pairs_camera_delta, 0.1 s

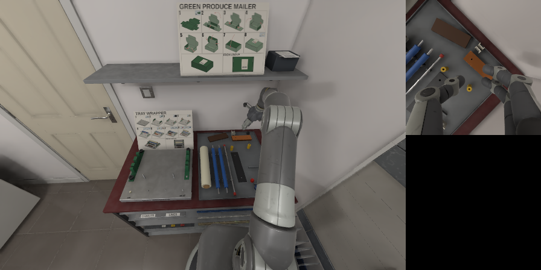R 318 -67 980, -18 55 82, 73 -49 48, 36, tips 0 -31 176, 30 28 178, 0 28 178, -30 125 157. Base. Camera 816, 0 -72 -69

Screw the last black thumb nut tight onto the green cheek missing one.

position x=+13 y=-10 z=+12 rotation rx=+1.2 ry=+6.2 rz=+6.6 grip=-1 thumb thumb_x=+0 thumb_y=+0 thumb_z=+0 index index_x=+0 index_y=+0 index_z=+0 middle middle_x=+0 middle_y=+0 middle_z=+0 ring ring_x=+0 ring_y=+0 ring_z=+0 | base forward=+0 left=+0 turn_left=+0.0
